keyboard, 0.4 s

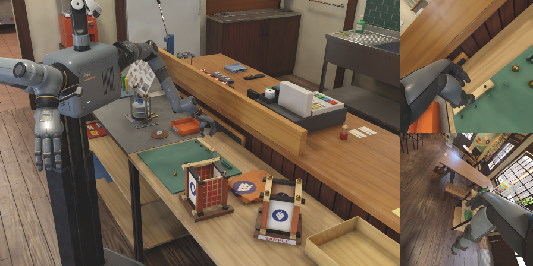R -395 594 1034, 0 100 0, 17 0 -99, 96, tips 17 -13 122, 29 106 123, 6 107 125, -18 107 121. L 59 1049 2089, -1 100 -1, -91 -1 -42, 31, tips 17 -23 124, 26 -70 125, 6 -70 125, -13 -40 67. Base. Camera 1149, 1 45 89, 100 -2 0

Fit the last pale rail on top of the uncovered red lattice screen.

L> d4 f50 w12 q2
